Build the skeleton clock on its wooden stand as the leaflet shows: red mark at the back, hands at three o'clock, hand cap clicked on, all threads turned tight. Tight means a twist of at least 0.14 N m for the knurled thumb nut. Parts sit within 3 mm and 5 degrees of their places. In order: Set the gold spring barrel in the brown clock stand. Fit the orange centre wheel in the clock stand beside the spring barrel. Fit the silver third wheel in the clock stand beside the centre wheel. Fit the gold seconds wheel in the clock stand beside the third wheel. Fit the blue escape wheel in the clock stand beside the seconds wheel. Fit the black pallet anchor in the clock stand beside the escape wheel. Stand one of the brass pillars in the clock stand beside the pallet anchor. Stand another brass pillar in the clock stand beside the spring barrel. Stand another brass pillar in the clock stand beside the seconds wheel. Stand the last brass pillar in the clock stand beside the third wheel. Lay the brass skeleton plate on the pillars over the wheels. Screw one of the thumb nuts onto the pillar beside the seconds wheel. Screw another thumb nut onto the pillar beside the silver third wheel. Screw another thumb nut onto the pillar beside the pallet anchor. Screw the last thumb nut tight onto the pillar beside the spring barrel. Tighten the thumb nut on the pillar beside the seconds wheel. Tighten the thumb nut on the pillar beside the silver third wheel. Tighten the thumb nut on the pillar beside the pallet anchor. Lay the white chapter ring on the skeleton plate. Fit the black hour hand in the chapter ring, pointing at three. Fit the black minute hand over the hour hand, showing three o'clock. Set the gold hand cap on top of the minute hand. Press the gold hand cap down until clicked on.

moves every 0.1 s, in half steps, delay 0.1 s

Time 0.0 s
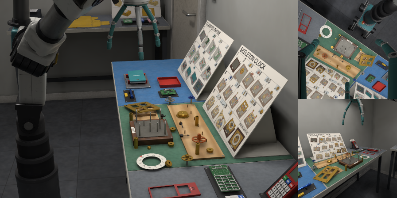C523 R495589571500600500480500598175t500404700i583548700m417548700e471525486

R496498502
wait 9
R499498502
R501498498
R502496494499500497500
R506494487501500496500
R509494480500500493500e480504477
R513492473500500493500e473502472
R516492465501500491500e465502467
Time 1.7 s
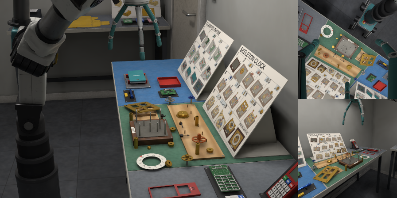C523 R497588569502600500480500598175t500404700i583548700m417548700e469525484

R520490460502500489500e461506462
R522488452503498488500e455510455
R522488445502498487500e452514453
R524488439503498485500e448518448
R526488433503496485500e443522445
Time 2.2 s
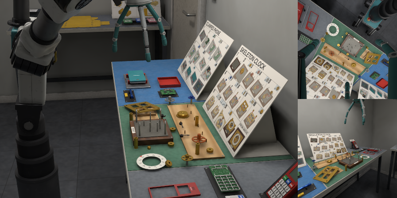C523 R502587560509600502479500598175t500404700i583548700m417548700e460526476

R525488427504496483500e440528443
R524492425502494482500e438536439
R522494424502492482500e438542439
R521498422505490482500e436550440
R521500422505490482500e438558439
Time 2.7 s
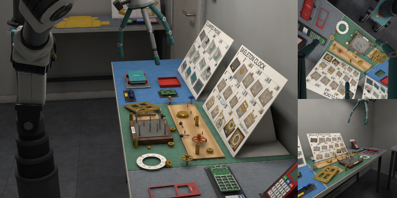C523 R508585546520598506476499597175t500404700i583548700m417548700e448532465

R520506424505488482500e442568439
R519510429505484482500e448576441
R519516436505480482500e454586443
R519520443505478482500e461592447
R518526455505476479500e469598453
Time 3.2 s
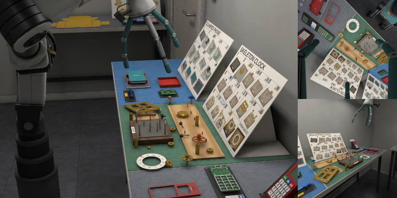C523 R513587532531594513466498594175t500404700i583548700m417548700e438545454

R521530466505472479500e480604458
R523532480503468478500e493608464
R526534493502464479500e506608470
R529536507502460479500e520614477
R532538517502456482500e538618487
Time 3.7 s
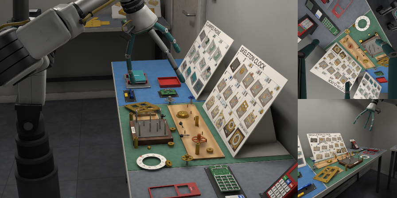C523 R518593526540589523448501585175t500404700i583548700m417548700e436564448

R534540528503450488500e555616496
R539544538504442493500e573616506
R544546553502436497500e587602517
R545546569502432497500e597586531
R542542584501428496500e603570540
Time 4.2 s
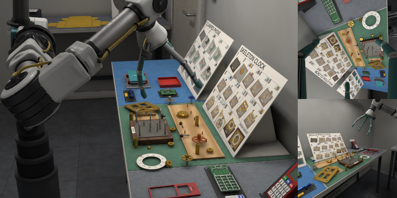C523 R525602532534586539421503561175t500404700i583548700m417548700e450586449

R537540595497424493500e603548547
R533536602494422491500e606534557
R528530608491420489500e606516561
R522524611489420488500e606502569
R516520612486420486500e604488575
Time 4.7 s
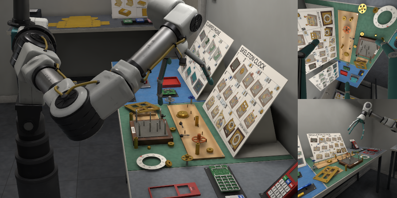C523 R531610551514586549401508514175t500404700i583548700m417548700e472593461

R513516610484422484500e599476579
R509510605481424482500e590464577
R506508595478428483500e583452580
R506504588478430483500e575444579
R505502578475434483500e566438578
